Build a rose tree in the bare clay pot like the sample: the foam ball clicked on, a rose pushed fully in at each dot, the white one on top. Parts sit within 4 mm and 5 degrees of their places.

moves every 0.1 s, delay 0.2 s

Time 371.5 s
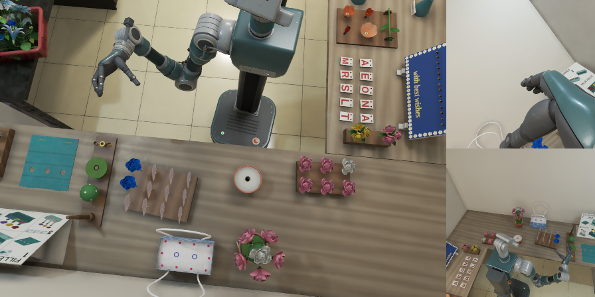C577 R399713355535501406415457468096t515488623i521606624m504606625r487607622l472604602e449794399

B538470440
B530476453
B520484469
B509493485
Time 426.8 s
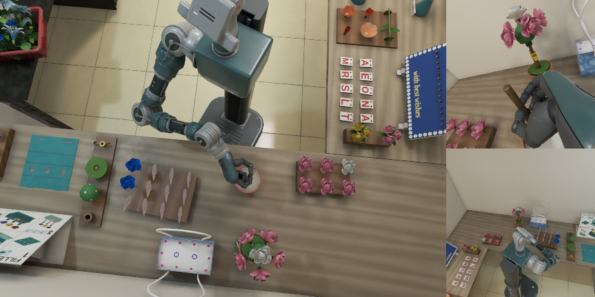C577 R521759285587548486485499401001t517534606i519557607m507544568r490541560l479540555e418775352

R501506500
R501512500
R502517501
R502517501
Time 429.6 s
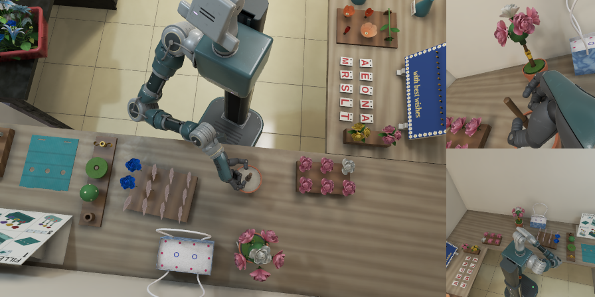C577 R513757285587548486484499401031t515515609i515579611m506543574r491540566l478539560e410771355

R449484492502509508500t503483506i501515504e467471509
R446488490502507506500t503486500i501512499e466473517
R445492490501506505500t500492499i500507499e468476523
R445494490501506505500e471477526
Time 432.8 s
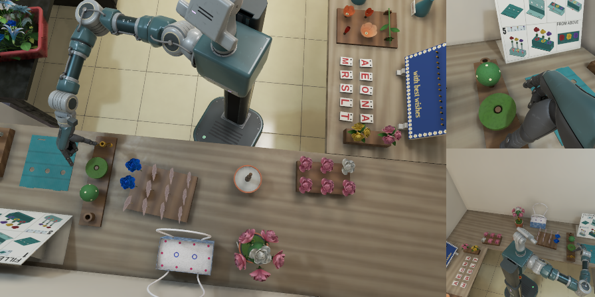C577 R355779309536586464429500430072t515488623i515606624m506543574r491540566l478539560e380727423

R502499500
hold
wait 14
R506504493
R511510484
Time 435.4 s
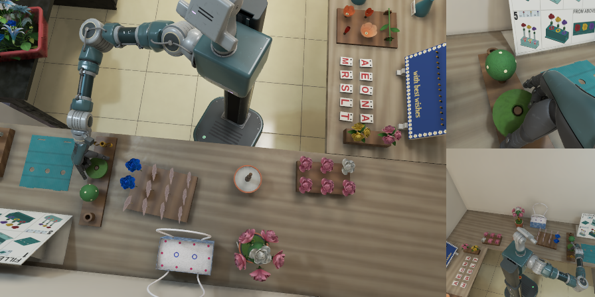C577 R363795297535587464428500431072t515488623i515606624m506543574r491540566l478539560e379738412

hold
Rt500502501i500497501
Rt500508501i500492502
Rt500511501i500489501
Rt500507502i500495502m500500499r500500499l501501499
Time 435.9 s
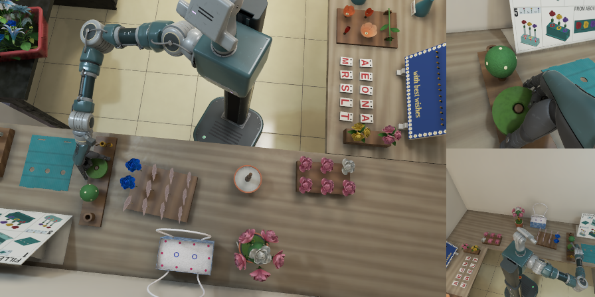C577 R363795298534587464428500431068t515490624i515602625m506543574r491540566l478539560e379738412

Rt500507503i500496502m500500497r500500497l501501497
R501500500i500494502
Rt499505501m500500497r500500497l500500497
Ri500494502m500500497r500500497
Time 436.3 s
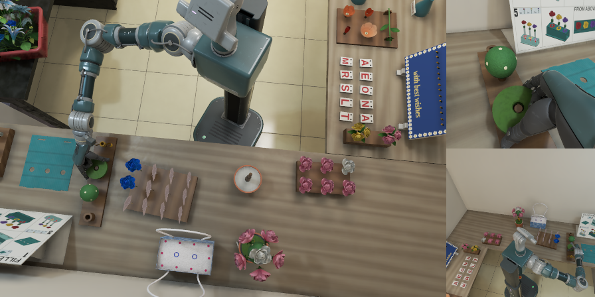C577 R363795298534587464428500431064t516493625i515601625m506544572r491540564l479540557e379738412

Rm500500497l500500498
hold
Rm500500497r499501498l500501498
hold
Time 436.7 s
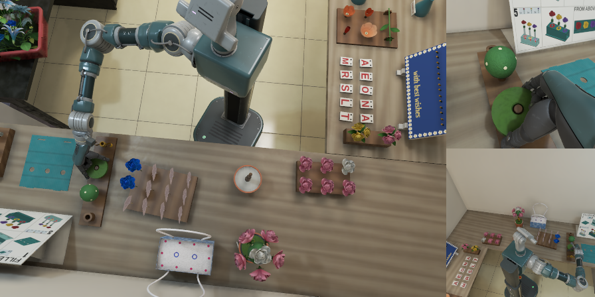C577 R362795297534587464428500431064t515492624i515599626m506544569r491540561l479540555e379738412

R502494501
R502485501t501507502i500497501r500501499
R501477500
R501477500
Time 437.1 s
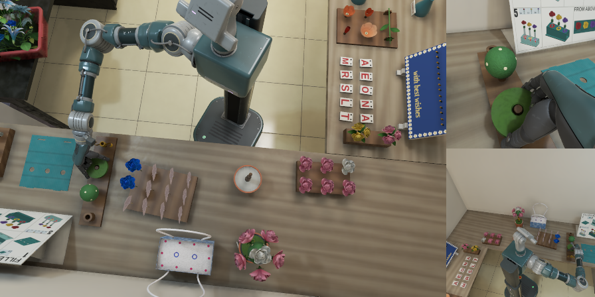C577 R363792298534587464428500431064t515492624i515599626m506544566r490541559l478541554e379737413

R502484500
R502492500m500501500
Ri500499500
Rt499498499i499502499m500500508r500499507l501499506
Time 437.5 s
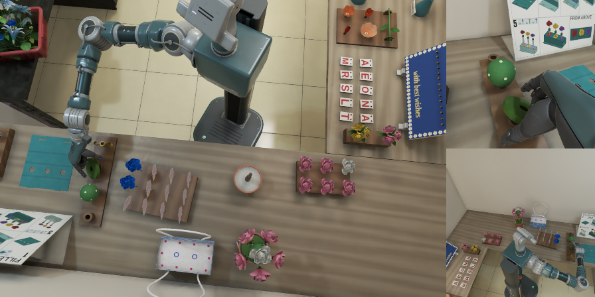C577 R363786298534587464428500431056t516498626i515595627m506544566r490541559l478541554e379735413

Ri499502498
Ri500500499l500499505
Rt500501499i500498499
hold
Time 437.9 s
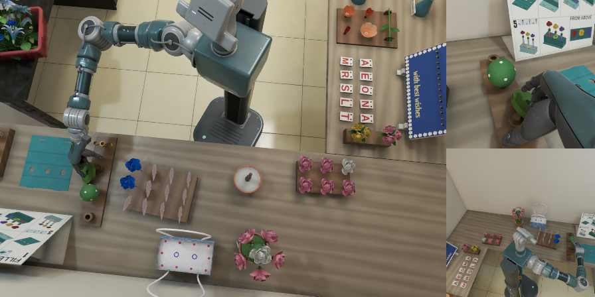C577 R363786298534587464428500431058t515497625i515596625m506544574r490540566l479539560e379735413

Rt500503499i500499500
Rt500503501i500495501l500500499
Rt500501500i500499500l501500500
Ri500501500
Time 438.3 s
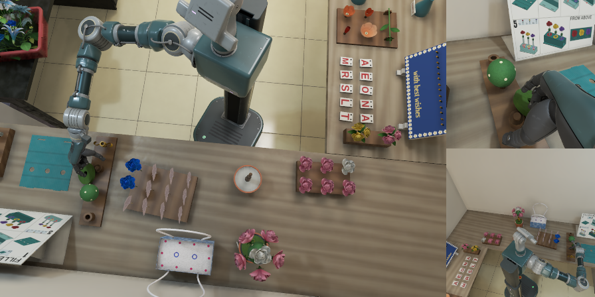C577 R363787298534587464428500431053t515500625i515592626m506544574r490540566l478539559e379735413

hold
hold
hold
Rt500499500m500500501
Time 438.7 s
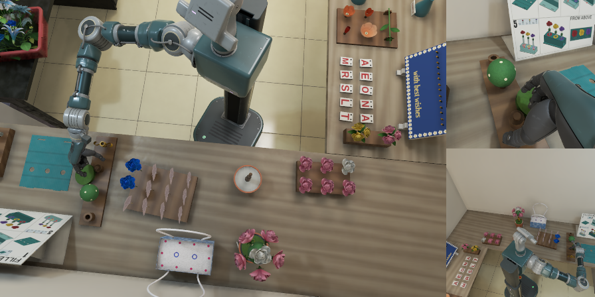C577 R363787298534587464428500431054t515500624i515594625m506544574r490540566l479539560e379735413

Rt500497500i503504500m499501510
Rt500493500i506508500m498513534
Rt500492499i506509499m499541546
Rt500494499i506504500m501554537
Rt500494499i504504499m502542516
Rm501520502
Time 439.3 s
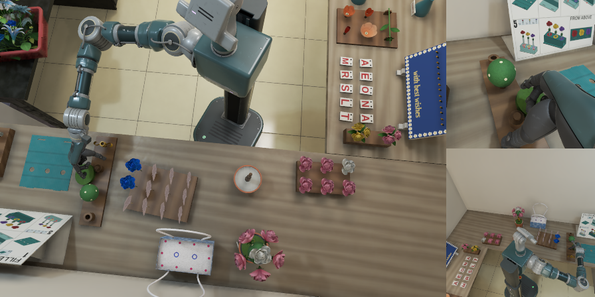C577 R363787298534587464428500431078t515492624i521603625m505569618r490540566l479539560e379735413

Rm500512499
hold
R498501500500498499500
R493503499500495498500
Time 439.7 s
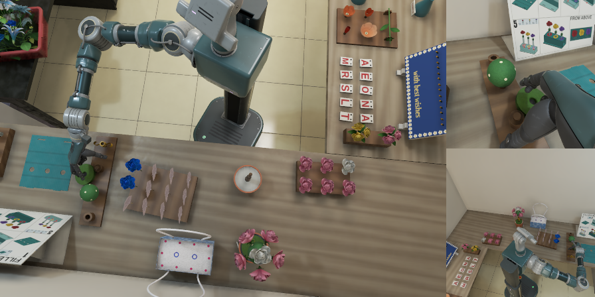C577 R363787298534587464428500431096t515488623i524606624m506603625r490540566l479539560e379735413

R485506497500491496500
R479509494499487495500
R475510492498484494500
R473511492498482493500
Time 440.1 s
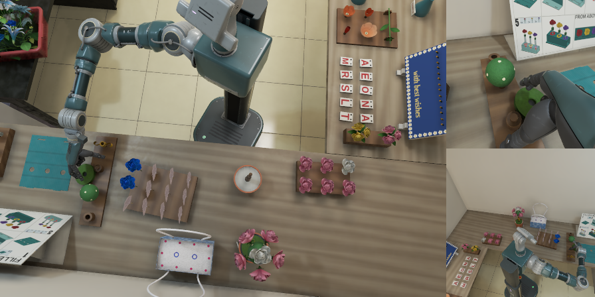C577 R358789297541585468434503425096t515488623i524606624m506606625r490540566l479539560e379738409

R474510493498482494500
R476509493498484494500
R481508495499488496500
R487505497499491497500
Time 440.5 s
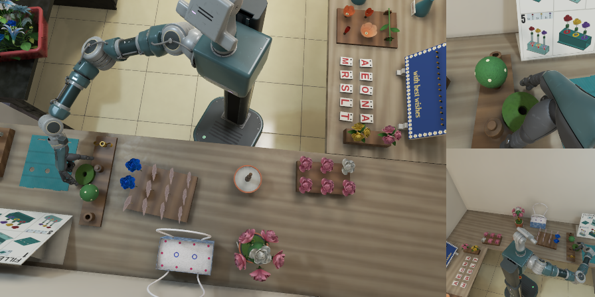C577 R348793294556580477455506411096t515488623i524606624m506606625r490540566l479539560e380746390

R494503500500495499500
R499500501500498500500
hold
hold
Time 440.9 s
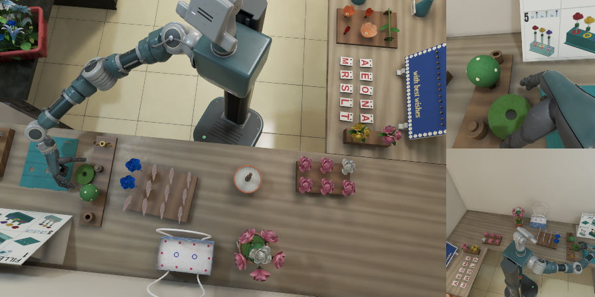C577 R343795292561577483465507406096t515488623i524606624m506606625r490540566l479539560e382745378

hold
R506505500
R510510499499500500500
R512513499
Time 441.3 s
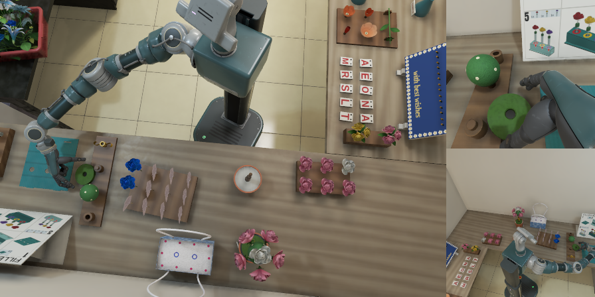C577 R343795293561577483465507407096t515488623i524606624m506606625r490540566l479539560e382746378

R511512499
R508511499
R506508500
R504505501
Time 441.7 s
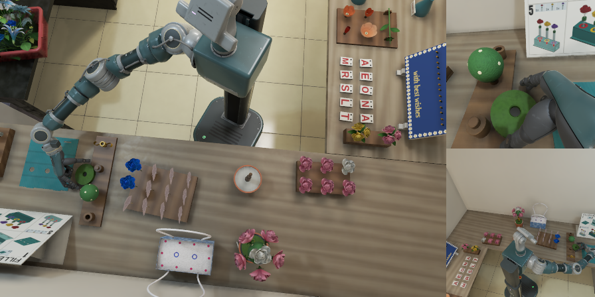C577 R347801292561577482465506406096t515488623i524606624m506606625r490540566l479539560e383749379

Rm499501501
R503504501501500500500
Rt500507502i500497501m498495501
Rt500510501i500492501m498490500
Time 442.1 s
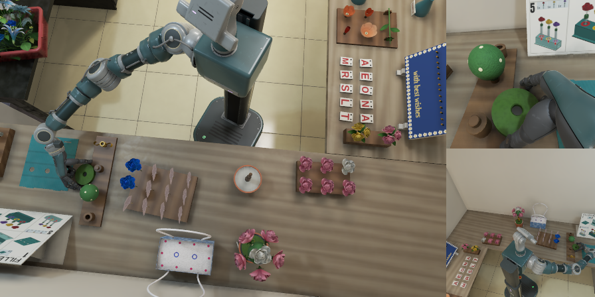C577 R347801292561577480465504407096t515488623i524606624m508606625r490540566l479539560e383749380

Ri500489501m498488500
Ri500495500m498493501
Rt498506501i500497500m498493501
Rt498507501m498495501l500500499
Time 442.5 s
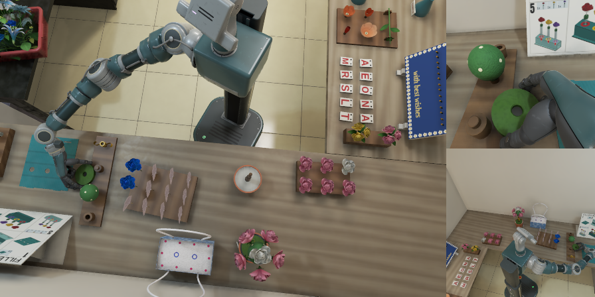C577 R347801291561577481465504407089t517494624i524596626m508600624r490540566l479539560e383750379

Rt498509501i500498500m498494501r500500497l500500498
Rl500500497
Ri500498500r500500497
Rm498494501r500500497l500500497
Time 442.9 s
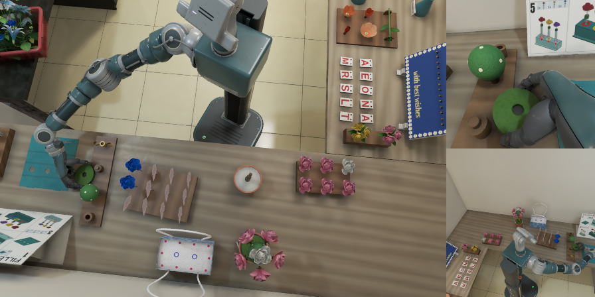C577 R347801291561577481465505407084t517498624i524594626m508599625r490540564l479539558e383749379

Rt498507501r500500497
Rl500501498
hold
Ri500497500r500501499l500501499
hold
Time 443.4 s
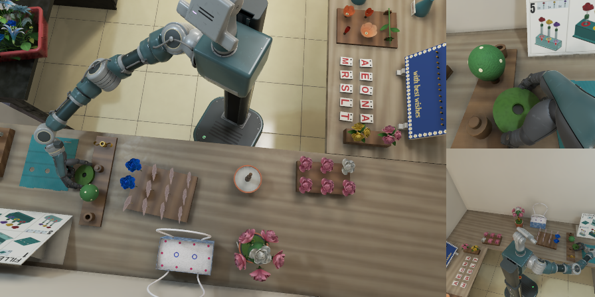C577 R347801291561577481465505407082t518499625i524594625m508598625r490540560l478540554e383749379

hold
Rt499503500i500499500m499498500
Rt500501500i500501500m500501500r500499500
Rt500499500
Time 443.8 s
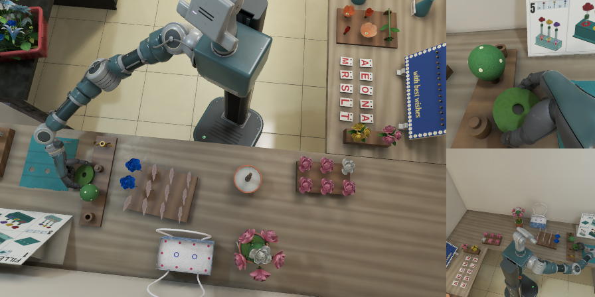C577 R347801291561577481465505406083t518499624i524594625m508598625r490541560l478540554e383749379

Rt500498500i500502500m499502500
Rt499497500i500502500m499503500
Rt499496500i500503500m499504500
Rt498491499i500506501m498509501r500500502l500500502
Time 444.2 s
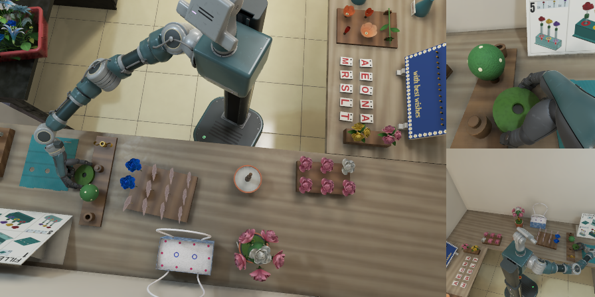C577 R347802292561577481465505407086t519497625i524597625m509599624r490540560l478540554e383750380

Rt496490498m497511501
Rt497494498i499503500m496511500r500500502
Rt499499500i499503500m496509500r500500502l500500502
Rm495507500r500500502
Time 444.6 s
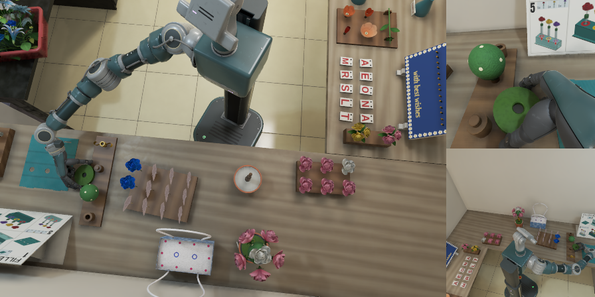C577 R347802292561577481465504407096t515487623i524603625m510605625r490540562l478540556e383750380

Rt500502501m494506500r500500502l500500502
Rr500500502
R502505501m493503499r500500502l501499502
R502506501m493503499
Rm492502499
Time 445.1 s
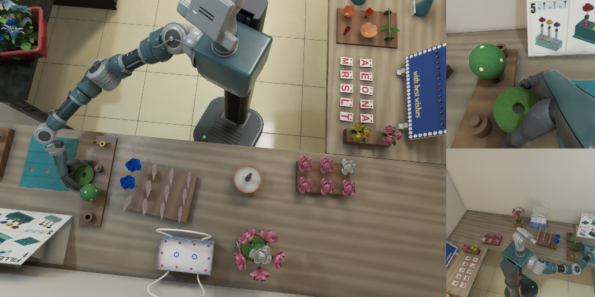C577 R347801292561577480465504406096t515489623i523604625m509608626r490540565l478540558e383750380

hold
Rm492502500
hold
Rm492501500
R501503501m492501501
R500500500t500503501i500498501m495497501
Rt500508501i500492500m499491500
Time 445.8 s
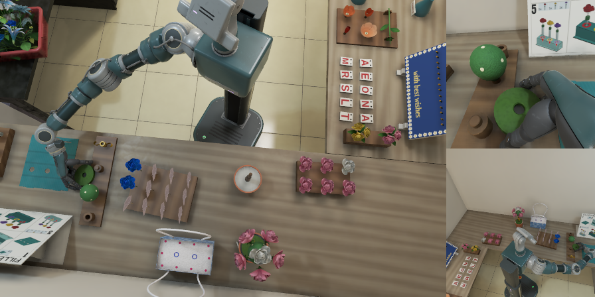C577 R348801291561577480465503406096t515488623i523603625m507608625r490540566l479539559e383750379

Rt500511501i500490500m500488500
Rt500505500i501497499m500488500
Rt499505500i501498500m499493501
Rt499502500m499499500
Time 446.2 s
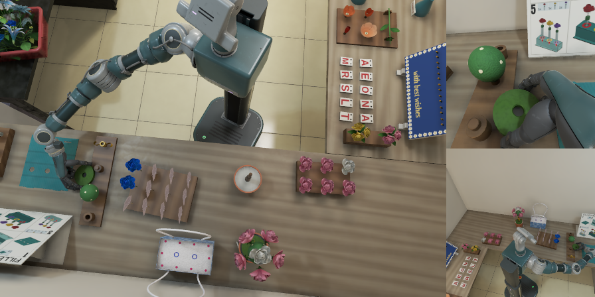C577 R347801291561577481465504406086t516496624i523594625m507600625r490540566l479539559e383749379

Rt499507501i500495501m499497501r500500499l500500499
Rr500500497l500500497
hold
Rm499496500r500500497l500500498
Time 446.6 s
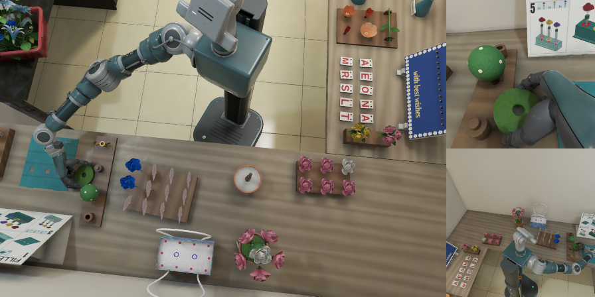C577 R347801291561577481465505406082t516499625i524593626m507597625r490540564l479539558e383749379

R502501502i499496500r500500497l500501498
R501499502m499497500
R501496502
R499492502i500496500r499501499l500500498
R499487502
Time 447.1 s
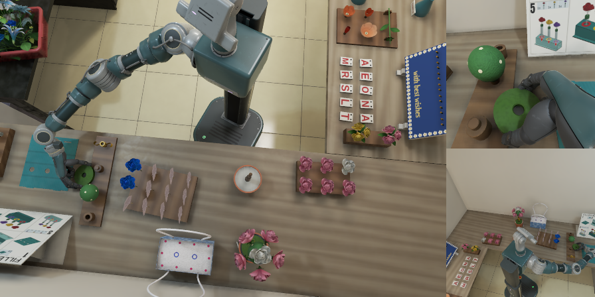C577 R347801291561577481465505406081t516499625i524593625m507596625r491540560l478540555e383749379

R498484502
R499483501r500501499
R499488501
hold
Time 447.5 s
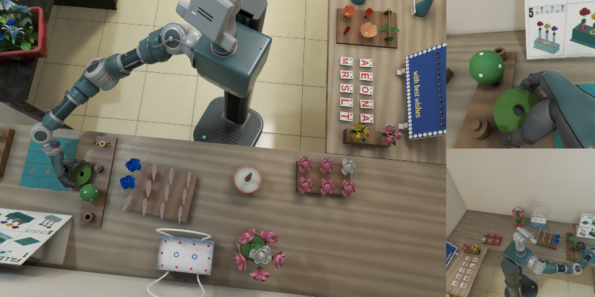C577 R345796292561577482465506407080t515499625i524593625m506595625r490541559l478540553e382747380

hold
hold
R503488500e497493502
R504476500
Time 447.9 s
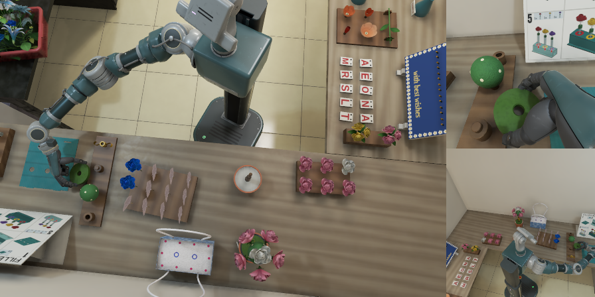C577 R345794292561577482465506407080t515499625i524593625m506595625r490541559l478540553e382746380

R506462502500500502500
R510454503
R516448503500500502500
R522448504
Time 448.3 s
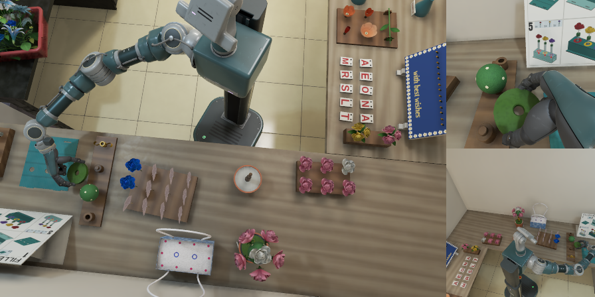C577 R346784292560578482465505407080t515499625i524593625m506595625r490541559l478540553e379741387

R528450505500500502500
R533452506e495480525
R538455506500500502500e496480524
R542459507
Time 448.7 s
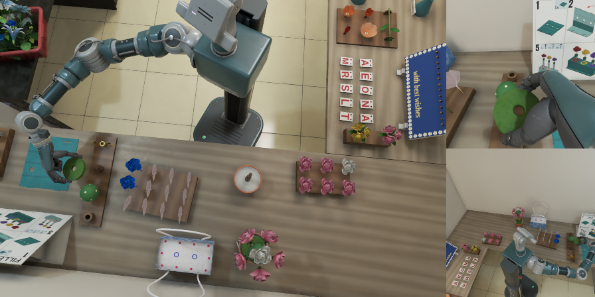C577 R355764294558580482464504407080t515499625i524593625m506595625r490541559l478540553e376734397

R546464506500500501500
R548468506500500501500
R550471505500500502500
R552474505
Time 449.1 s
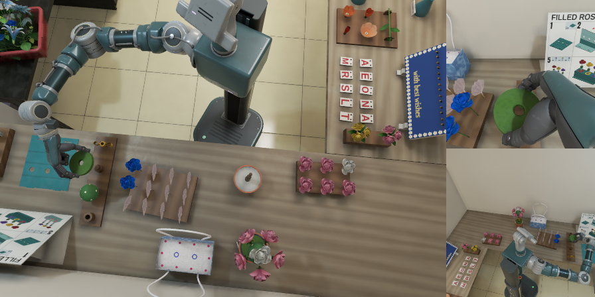C577 R374747296556581482464504407080t515499625i524593625m506595625r490541559l478540553e376728406

R554477504501500501500
R555480503501500501500
R556482501500500502500
R557485499t501506501
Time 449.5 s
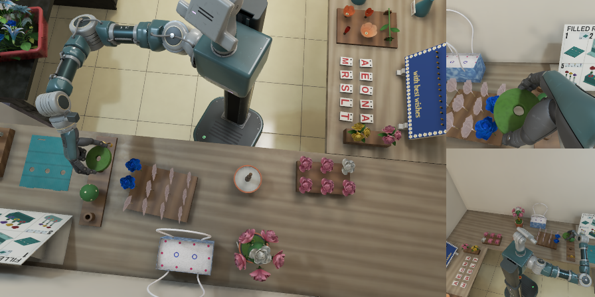C577 R392739298554582482463504407080t515499625i524593625m506595625r490541559l478540553e376725408

R557487498500499501500
R558489497501499501500
R558490495501500502500e498498468
R558492494
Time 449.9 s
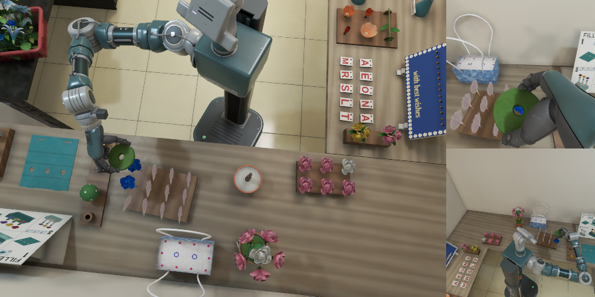C577 R415733298552584482464503407080t516499625i524593625m506595625r490541559l478540553e375725400

R558493492500500501500
R558495491500500501500
R558496490500500502500
R557498489
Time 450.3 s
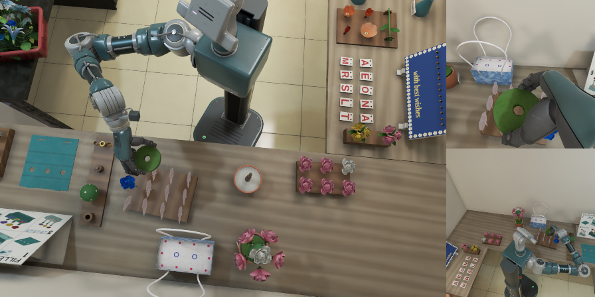C577 R440730294550585483463503407080t516499625i524593625m506595625r490541559l478540553e376725382

R557500487500500502500
R557501486e524491442
R557502485500500502500
R556503485500500502500
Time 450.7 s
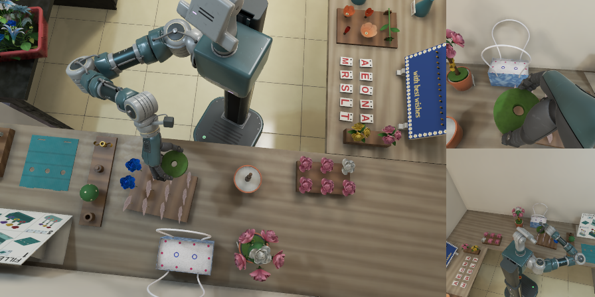C577 R463730289548586483463502407080t516499625i524593625m506595625r490541559l478540553e383723358

R555506484500500502500
R555508483500500502500
R554510482500500502500
R553511482500500503500e542493462
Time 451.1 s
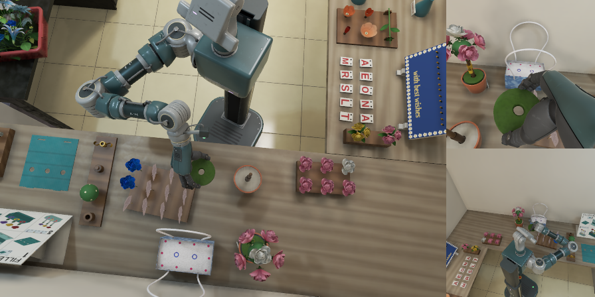C577 R485732282546587483463501407080t516499625i524593625m506595625r490541559l478540553e398720336

R547514484500500503500
R539516487500500503500
R526517492
R514514495500500502500
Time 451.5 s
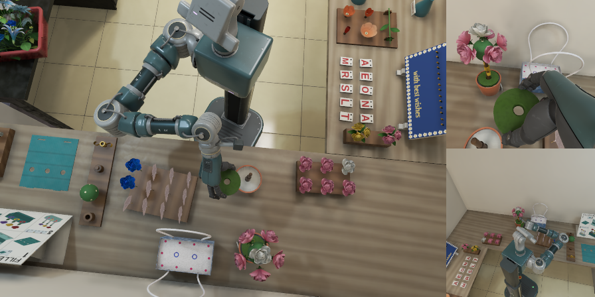C577 R503738275542589484463500407080t516499625i524593625m506595625r490541559l478540553e414718323

R505508498
R502503501
hold
R501500501
